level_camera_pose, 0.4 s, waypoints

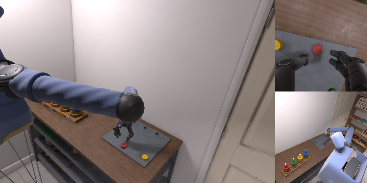R -21 856 995, -4 100 1, -88 -4 47, 53, tips 0 -39 177, 15 37 178, -15 37 178. Base. Camera 951, 4 44 90, 99 -10 0
R495714499496600501412496547053t500500500i500500500m500500500 B500500500

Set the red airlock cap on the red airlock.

R498724496497600501412497547053
